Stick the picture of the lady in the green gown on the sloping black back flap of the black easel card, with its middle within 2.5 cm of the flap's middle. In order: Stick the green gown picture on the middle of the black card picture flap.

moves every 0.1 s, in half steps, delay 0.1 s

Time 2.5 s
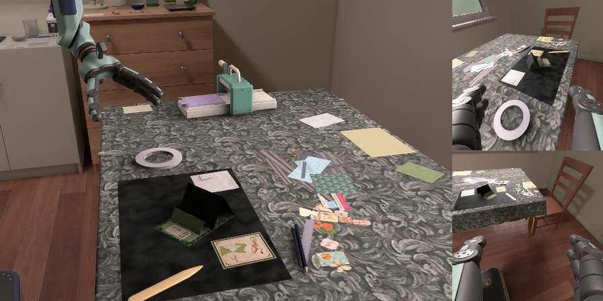C524 R333578388576565491488501401152t500408677i515590678m485590678e235460418 L436593532560555442429504430153t500592677i515409678m485409678e396474536

hold
L512504496504502502500t500496500i500504500m500504500
L532508488508506508500t500493500i500508500m500508500
L560514476514508512500t500490500i500510500m500510500
L584520464522512514500t500490500i500510500m500510500
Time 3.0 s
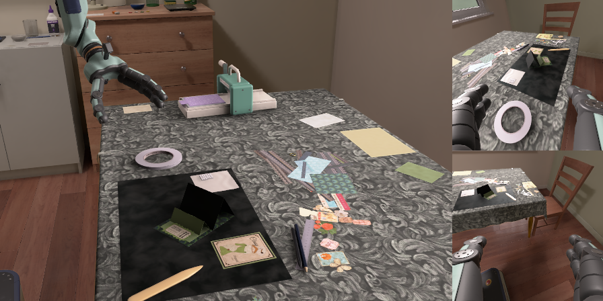C524 R333578388576565491488501401152t500408677i515590678m485590678e235460418 L440595530556559442427503432148t500586677i515416678m485416678e396473534

L602520449528514514500t500491500i500510500m500510500
L610516435530512512500t500493500i500510500m500510500
L610514421532512508500t500494500i500510500m500510500
L609512409532512504500t500494500i500511500m500511500
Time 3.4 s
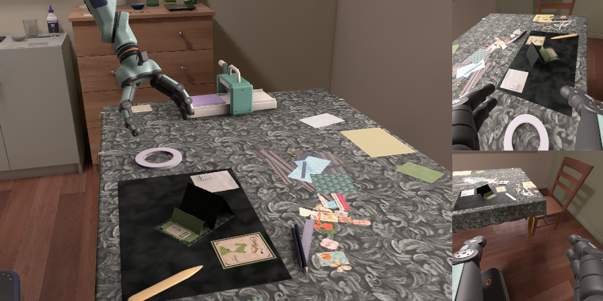C524 R333578388576565491488501401152t500408677i515590678m485590678e235460418 L462599519544574450420508441124t500575677i515429678m485429678e397471525

L605508401530510500500t500493500i500511500m500511500
L597506393528508498500t500493500i500511500m500511500
L585504388526508494500t500492500i500504500m500504500
L573502388522508492500t500492500i500504500m500504500
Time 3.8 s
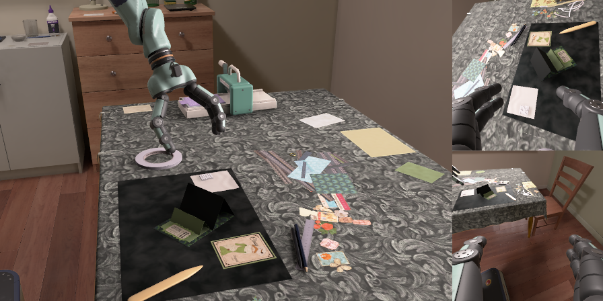C524 R333578388576565491488501401152t500408677i515590678m485590678e235460418 L485602495541584464415520452101t500565677i515442678m485442678e403473513

L561502390520508490500t500491500i500503500m500503500
L551500396518506490500t500501500e520516446
L543500400514506490500t500503500i500500499m500500499e516516444
L537498400512506490500t500500499i500501500m500501500e514516440
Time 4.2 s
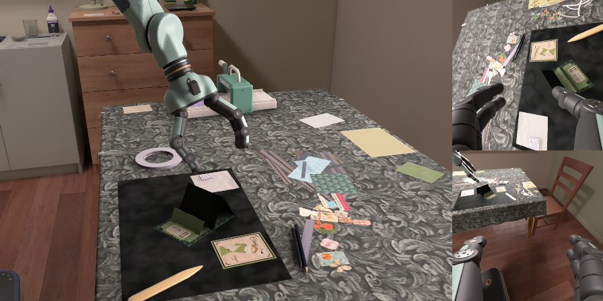C524 R333578388576565491488501401152t500408677i515590678m485590678e235460418 L497602473544585473414531459095t500562677i515445678m485445678e407477501

L531496398512506490500t500494499e510514432
L529494398512506488500t500491500i500506500m500506500e504514422
L523494400510504488500t500498500i500501500m500501500
L517494404508504488500t500499500i500499500m500499500
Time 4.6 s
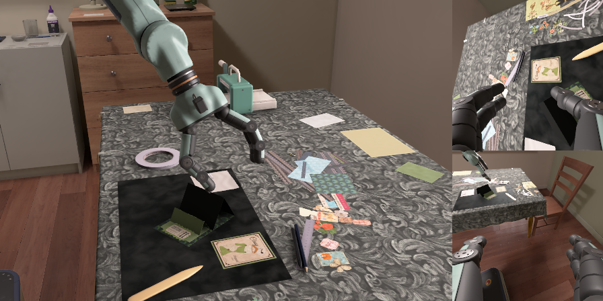C524 R333578388576565491488501401152t500408677i515590678m485590678e235460418 L503601451549584478415541466085t500555677i515448678m485448678e408480484

L510494424506504490500t500501500
L506496452
L504496476500500496500
L500500492
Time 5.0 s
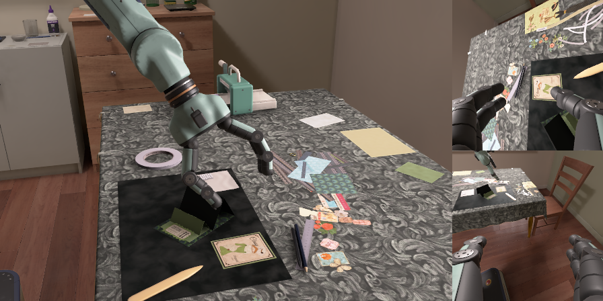C524 R333578388576565491488501401152t500408677i515590678m485590678e235460418 L505600439553582479417546469088t500556677i515446678m485446678e406482472

hold
hold
L500510500502500506500
L502520500506500512500
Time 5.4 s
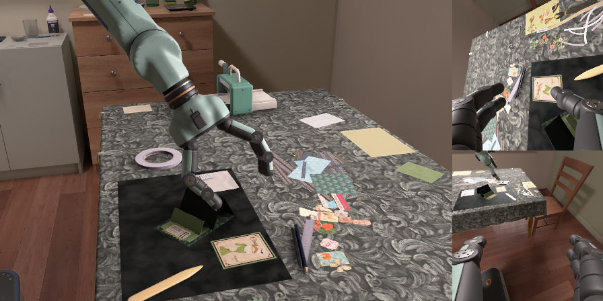C524 R333577388576565491488501401152t500408677i515590678m485590678e235460418 L505601439552583480416545469088t500556677i515445678m485445678e406483472

L506532498508500520500
L506542498510500528500
L506552498514500532500
L508558498514500536500
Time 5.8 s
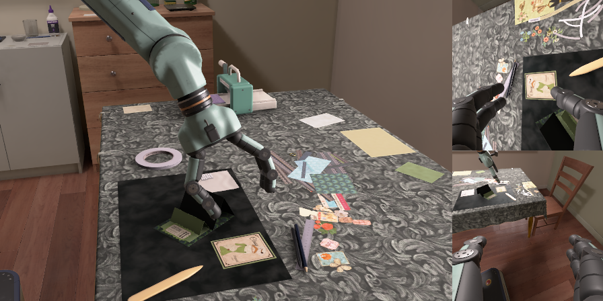C524 R333577388576565491488501401152t500408677i515590678m485590678e235460418 L506610439536592486409531472089t500556677i515445678m485445678e410493460

L508560496514500536500e548592472
L508556500514500534500e552596488
L504550500512500530500e548594492
L504544498510500528500e544596498
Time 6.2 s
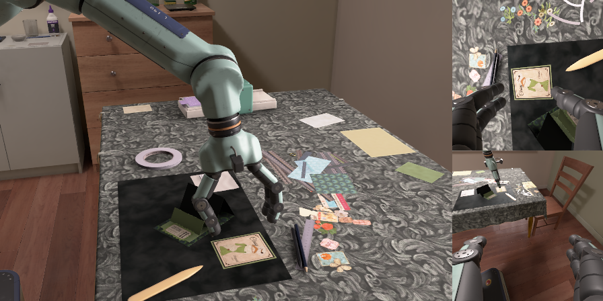C524 R333577388576565491488501401152t500408677i515590678m485590678e235460418 L507622439511599496404510474089t500556677i515445678m485445678e420514456

L502534496508500520500
L502524500504500512500
L500508500502500506500
hold
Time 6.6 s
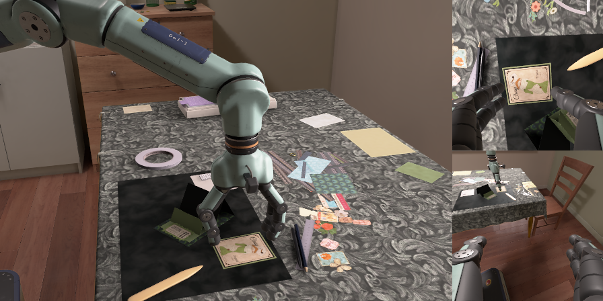C524 R333578388576565491488501401152t500408677i515590678m485590678e235460418 L507627439500600500403500474089t500556677i515445678m485445678e426526456

hold
L500500500
hold
L500508502
L500520504
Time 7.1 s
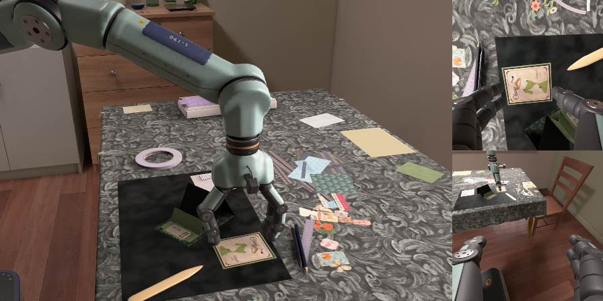C524 R333578388576565491488501401152t500408677i515590678m485590678e235460418 L507628439500600500403500474089t500556677i515445678m485445678e426526456

L500522504
L500518502
hold
hold
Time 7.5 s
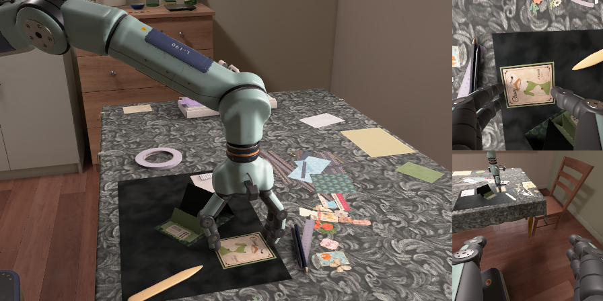C524 R333577388576565491488501401152t500408677i515590678m485590678e235460418 L507631440501600500403501474089t500556677i515445678m485445678e426528456

hold
Lt500497500i500503500m500503500
Lt500494500i500506500m500506500
Lt500491500i500510500m500510500
Lt500489500i500512500m500512500
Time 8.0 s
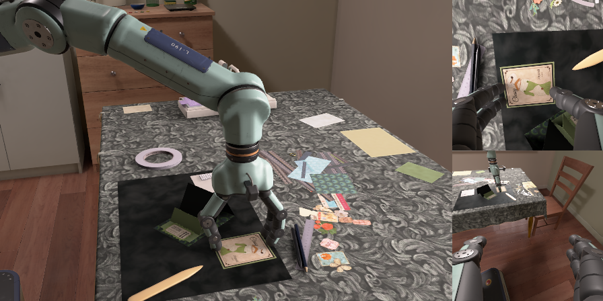C524 R333578388576565491488501401152t500408677i515590678m485590678e235460418 L507631440501600500403501474083t500553677i515448678m485448678e426528456

Lt500493500i500512500m500512500
Lt500498500i500502500m500502500
Lt500489498i500508499m500508499
Lt500480497i500514498m500513498
Lt500476496i500517498m500517498
Lt500477496
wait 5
L498502498500502498500
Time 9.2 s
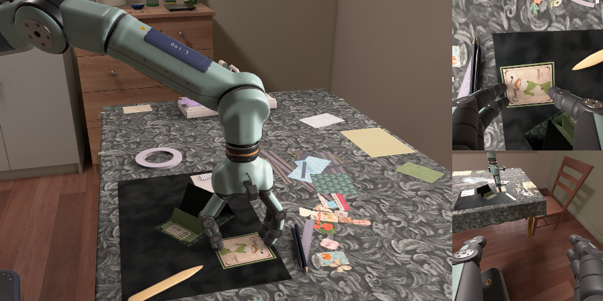C524 R333578388576565491488501401152t500408677i515590678m485590678e235460418 L507631440501600500403501474077t500551677i515451678m485452678e426528456

L496500498502502494500
L498500498502500492500
L498500500498502490500
L498502504486502488500
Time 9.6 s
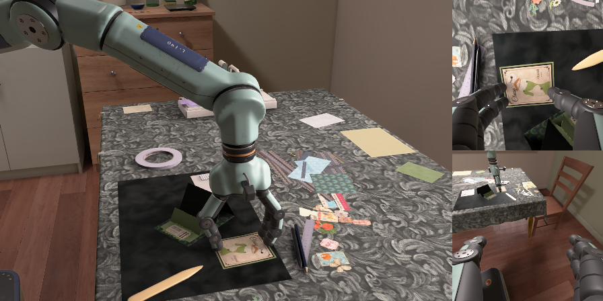C524 R333578388576565491488501401152t500408677i515590678m485590678e235460418 L507631439504600501404504474077t500550676i515450679m485451679e424524455

L496502508474502486500
L498504510470504486500
L500504508474504486500
L500506506486502488500
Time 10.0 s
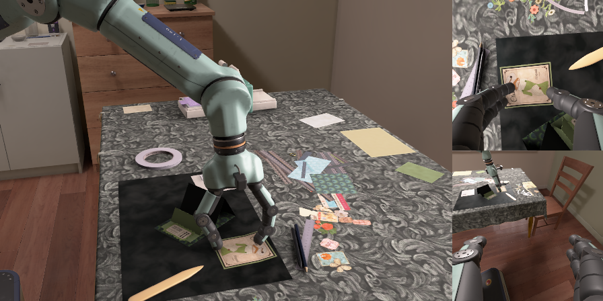C524 R333577388576565491488501401152t500408677i515590678m485590678e235460418 L506630440512598483404507474067t500547676i515468676m485449679e425512464

L500506502498502490500
L500504500504500488500
L500504500504500486500
L500504500504502486500
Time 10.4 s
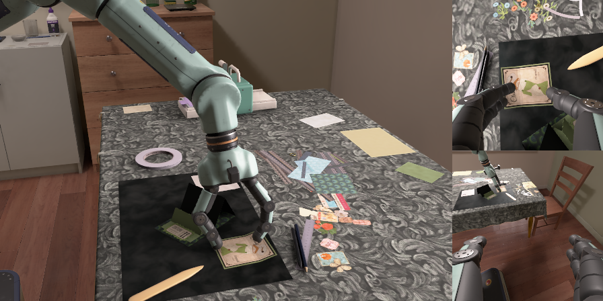C524 R333578388576565491488501401152t500408677i515590678m485590678e235460418 L505629440519596481404513474066t500547676i515468676m485449679e423508465

L500504500504502486500
L500504500504500486500
L500506500504500488500
hold
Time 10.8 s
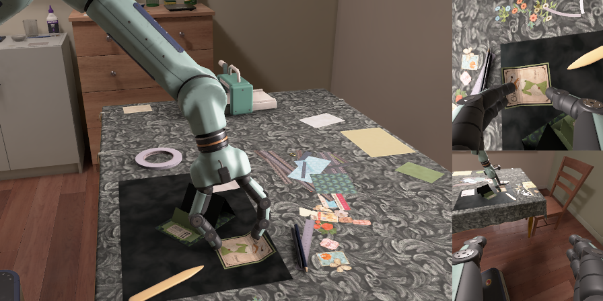C524 R333578388576565491488501401152t500408677i515590678m485590678e235460418 L505628440526595482406521475065t500545676i515468676m485449679e420504463

L506508502
hold
hold
Li500488502m500520497
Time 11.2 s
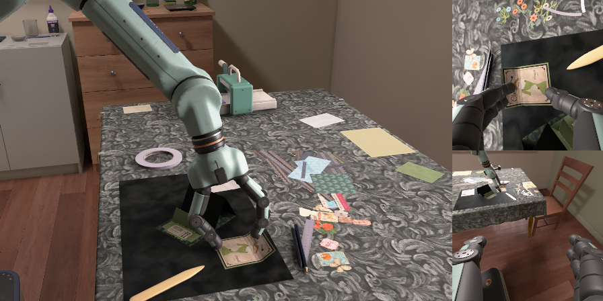C524 R333577388576565491488501401152t500408677i515590678m485590678e235460418 L505628440527595483406523475064t500545676i515468676m485449679e420504463

Li500485502
Li500485501
Li500485500
Li500485500
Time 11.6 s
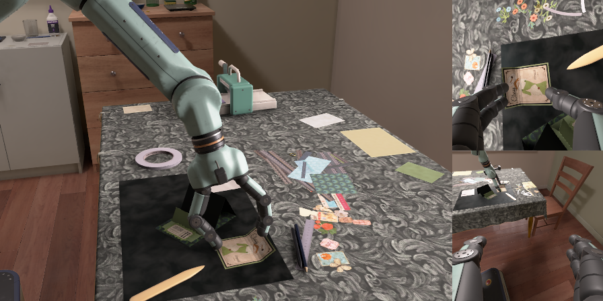C524 R333577388576565491488501401152t500408677i515590678m485590678e235460418 L505628440528595483406523475073t500545676i515451678m485450679e420504463

Li500485499
Li500485499
Li500485498
Li500489499
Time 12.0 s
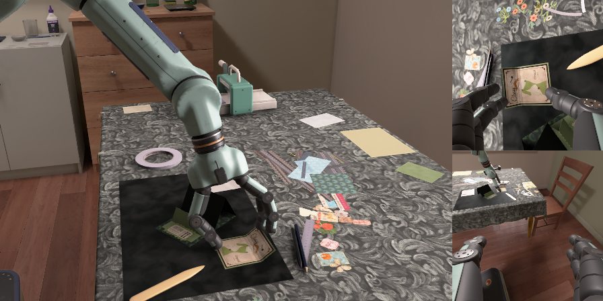C524 R333577388576565491488501401152t500408677i515590678m485590678e235460418 L505628440528595483406523475081t500545676i515434678m485450679e420504463

Li500491499
hold
hold
L508514498514498506500
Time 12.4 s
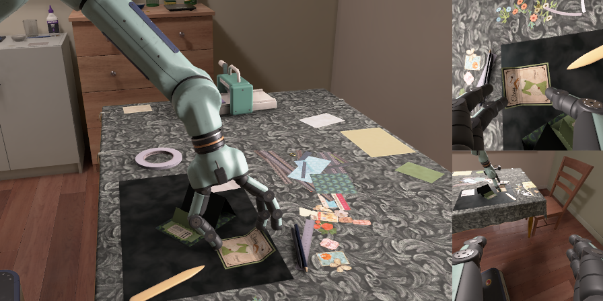C524 R333577388576565491488501401152t500408677i515590678m485590678e235460418 L505628440528595483406523475086t500545676i515424676m485450679e420504463

L510516494528494514500
L508516490536492516500
L508516490536494514500e498580440
L508514492536494512500e506586456
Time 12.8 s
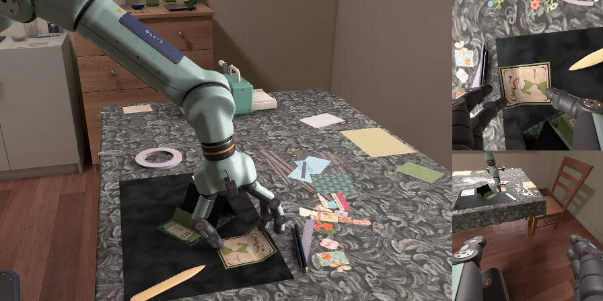C524 R333578388576565491488501401152t500408677i515590678m485590678e235460418 L505629439518598503405518475087t500545676i515423676m485448678e418514451

L506512492536492508500
L504512492536492502500i500495500
L502506490532494496500
L500502492528496492500i500495500
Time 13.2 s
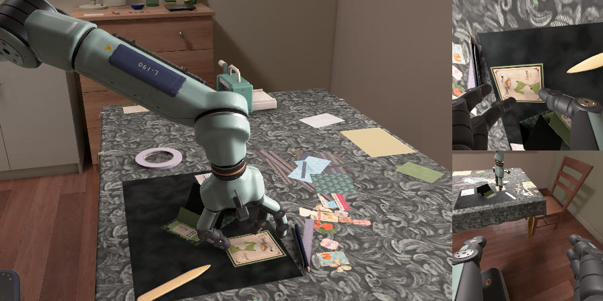C524 R333577388576565491488501401152t500408677i515590678m485590678e235460418 L506630438512595530405520474065t500531673i515419676m485468676e418534441

L500502494524496490500i500495500
L500504494518496492500i500495500
L500504496512498494500i500495500
L502504498508498494500i500495499
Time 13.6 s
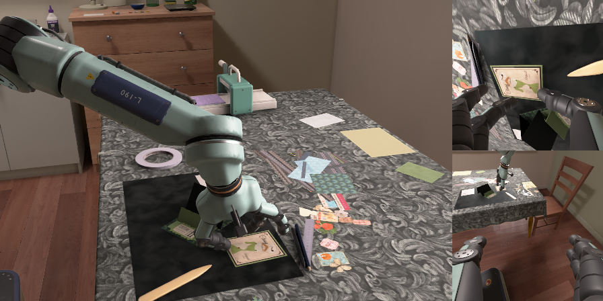C524 R333577388576565491488501401152t500408677i515590678m485590678e235460418 L505630437515589542407527475066t500529673i515413676m485469676e416541437

L502504498i500494499
Li500494499
Li500495499
Li500494498
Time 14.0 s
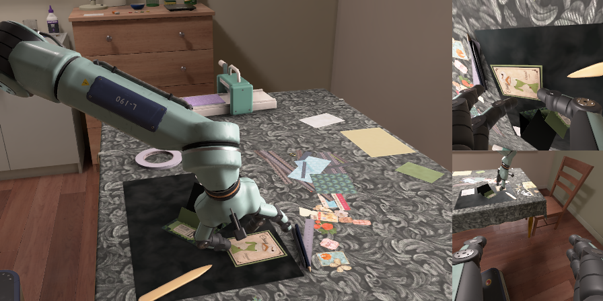C524 R333577388576565491488501401152t500408677i515590678m485590678e235460418 L505629437516588544407529475070t500529673i515406675m485469676e415542437

Li500494498
L494504498i500494498
L486504494i500495498
L478504492i500495498
L474502492i500495498
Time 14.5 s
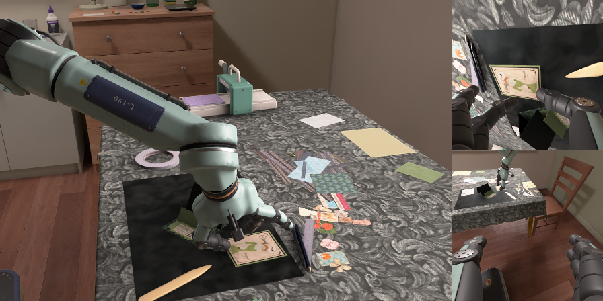C524 R334578388576565491488501401152t500408677i515590678m485590678e235460418 L504630436516588544408529475070t500526672i515398672m485469676e413539434

L474500492i500496498
L478498492
L484492494
L492488496
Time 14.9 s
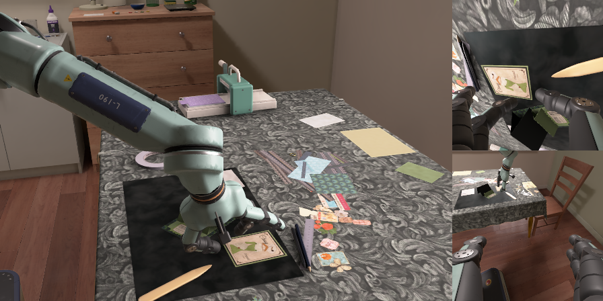C524 R333578388576565491488501401152t500408677i515590678m485590678e235460418 L498630434516588544408529475073t500527672i515393670m485469676e409535431

L498490498
hold
hold
L500500502
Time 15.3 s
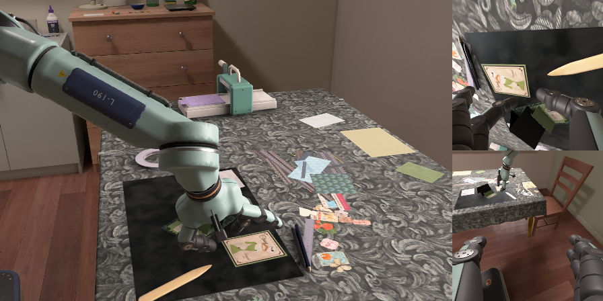C524 R333578388576565491488501401152t500408677i515590678m485590678e235460418 L498628434516588544408529475074t500528673i515393670m485469676e409534431

L500498502t500524504i500533510m500481502
L500490500t500528504i500553508m500477502
L502486500498500500500i500545505m500480502
L512492506490502504500t500512500m500490500
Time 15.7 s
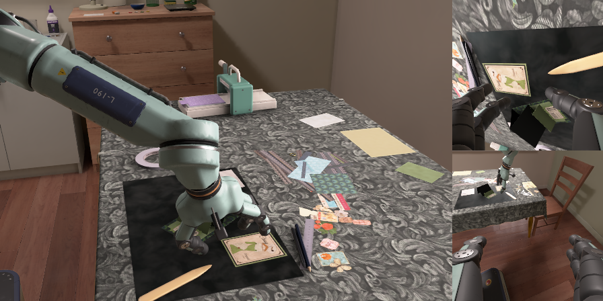C524 R333578388576565491488501401152t500408677i515590678m485590678e235460418 L498627434516589544408529475086t500553677i515439679m485449678e408533431

L522498512480502508500t500504500i500506499
L528502516476502510500
L528502516474502510500
L528502514474502510500
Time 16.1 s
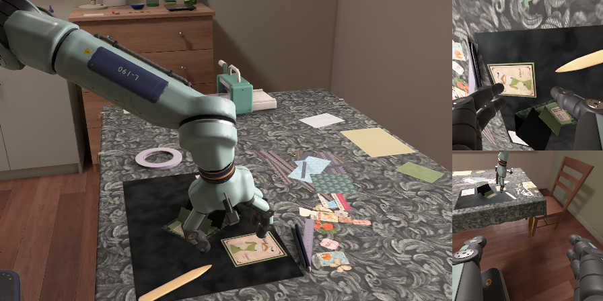C524 R334578388576565492488501401152t500408677i515590678m485590678e235460418 L503627437511595529406519473089t500557677i515445678m485445678e416529440

L528502514474502510500
L530502514474502510500
L528504514476502510500
L528502514474502510500
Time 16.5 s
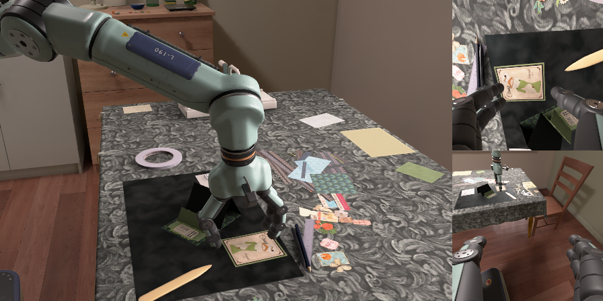C524 R333578388576565491488501401152t500408677i515590678m485590678e235460418 L509628439504599511404507472089t500557677i515445678m485445678e425531452

L524502514476502508500
L516502510486500504500
hold
hold
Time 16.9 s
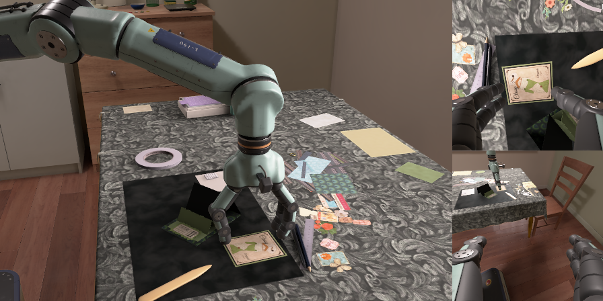C524 R334578388576565491488501401152t500408677i515590678m485590678e235460418 L512628441500600500404500472089t500557677i515445678m485445678e429533460

hold
L502506502
L502514500
L500518500
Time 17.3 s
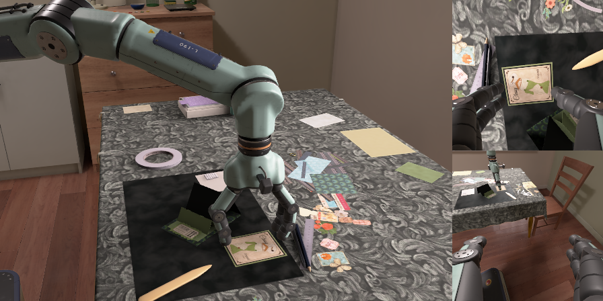C524 R333578388576565491488501401152t500408677i515590678m485590678e235460418 L513629441500600500404500472089t500557677i515445678m485445678e429533460

L500514500
hold
hold
hold
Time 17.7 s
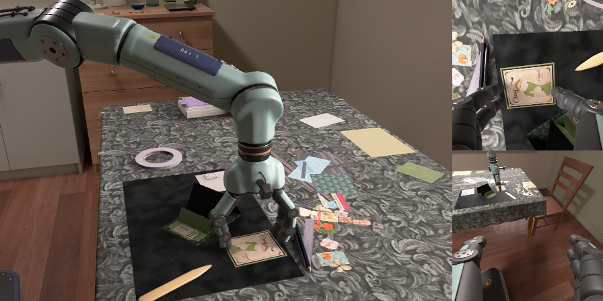C524 R333578388576565491488501401152t500408677i515590678m485590678e235460418 L513631441501600500404501472089t500557677i515446678m485445678e430535460

Lt500497500i500504500m500504500
Lt500493500i500507500m500507500
Lt500490500i500511500m500510500
Lt500489500i500512500m500512500
Lt500501500i500512500m500512500
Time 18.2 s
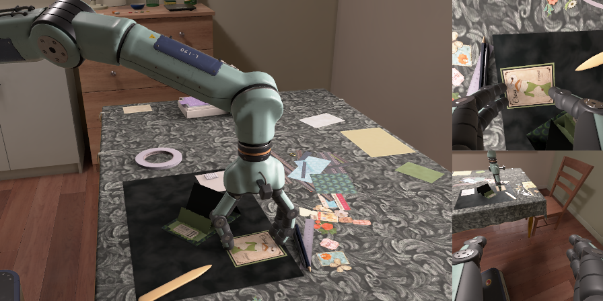C524 R333578388576565491488501401152t500408677i515590678m485590678e235460418 L513631441501600500404501472078t500552677i515452678m485453678e430535460

Lt500496500i500503500m500503500
Lt500487498i500508499m500508499
Lt500477497i500513498m500513498
Lt500476496i500516498m500516498
Lt500476496
hold
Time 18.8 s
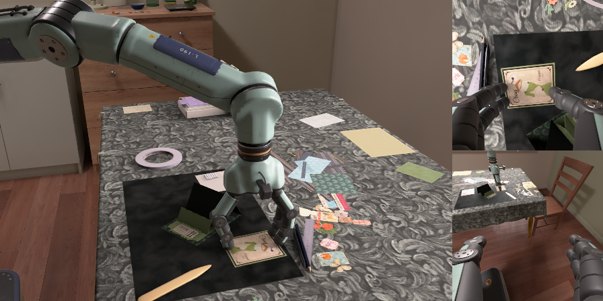C524 R333578388576565491488501401152t500408677i515590678m485590678e235460418 L513631441501600501404501472077t500552677i515452678m485453678e430535459

hold
L496504500
L490504498
L484504496500502502500
L476504492500504502500
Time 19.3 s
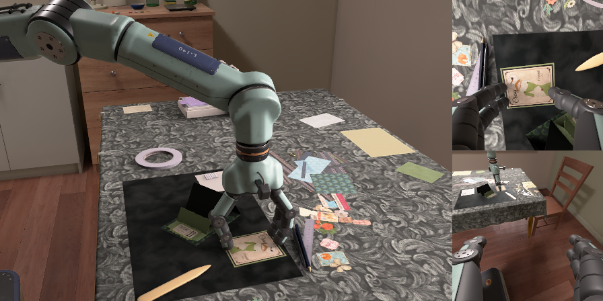C524 R333578388576565491488501401152t500408677i515590678m485590678e235460418 L511631440501600501404501472077t500551676i515451678m485452679e429532458

L472504490498504502500
L474504490
L480502494500502502500
L488502496502502498500
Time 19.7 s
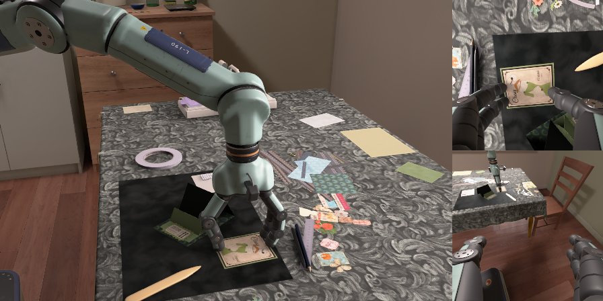C524 R333578388576565491488501401152t500408677i515590678m485590678e235460418 L507631439501600500403502475077t500551676i515451679m485452679e426527456

L494502498502500496500
L496500498502500494500
L498500502494500490500
L496500504482500486500
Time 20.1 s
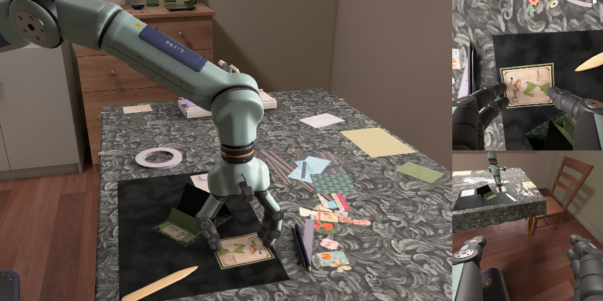C524 R333578388576565491488501401152t500408677i515590678m485590678e235460418 L506631439505600500403505475076t500550676i515453678m485451679e424523455

L496502506474502484500
L498504508470502486500
L500506508476502488500
L500506504488502490500
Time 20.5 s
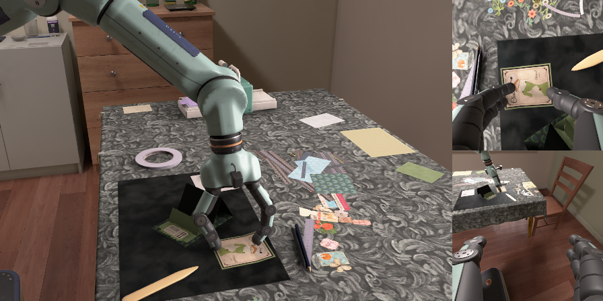C524 R333577388576565492488501401152t500408677i515590678m485590678e235460418 L505630440513597481404508475067t500548676i515468676m485449679e425511465

L500506500500500490500
L500504500504500488500
L500504498504500486500
L500504500504500484500
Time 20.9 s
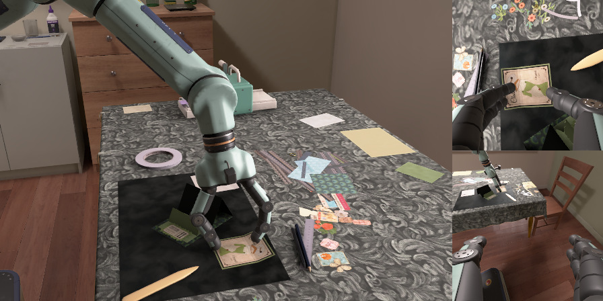C524 R333577388576565491488501401152t500408677i515590678m485590678e235460418 L505629439519596481404514475066t500547676i515468676m485449679e422508465

L500504500504500486500
L500504500504500486500
hold
L504508500502500494500
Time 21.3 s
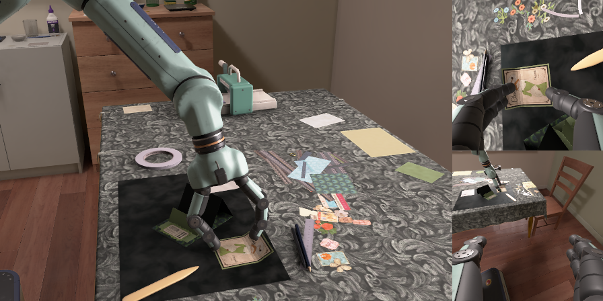C524 R333577388576565491488501401152t500408677i515590678m485590678e235460418 L504628439527595483406522475064t500545676i515468676m485450679e420504464

L506508502
hold
hold
Li500485502m500520497
hold
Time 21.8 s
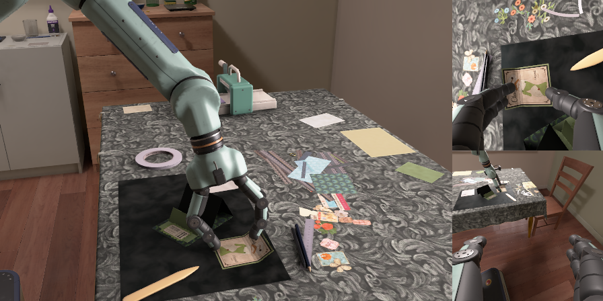C524 R333577388576565491488501401152t500408677i515590678m485590678e235460418 L504628439527595483406523476065t500545676i515468676m485450679e420504464

Li500485501
Li500485500
Li500485500
Li500485499
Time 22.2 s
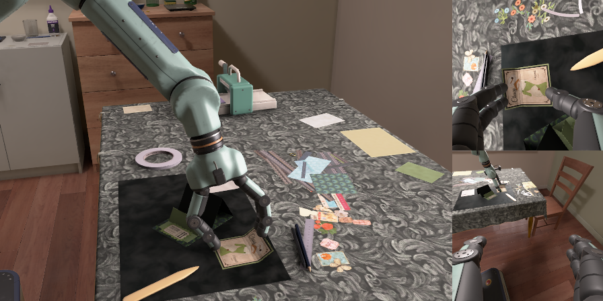C524 R333577388576565491488501401152t500408677i515590678m485590678e235460418 L504628439527595483406523476075t500546676i515447678m485450679e420504464

Li500489500
hold
hold
hold
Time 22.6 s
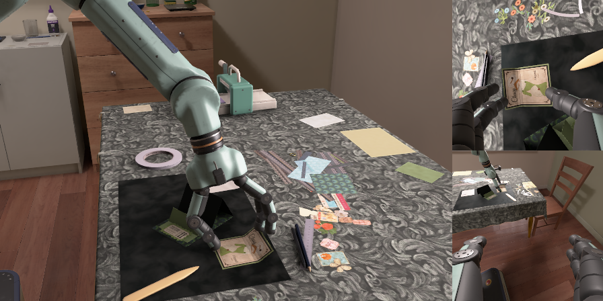C524 R333577388576565491488501401152t500408677i515590678m485590678e235460418 L504628439527595483406523476081t500546676i515434678m485450679e420504464

L500510500502500492500
L496510498504500486500
L492510496504498484500
L490512496504498482500
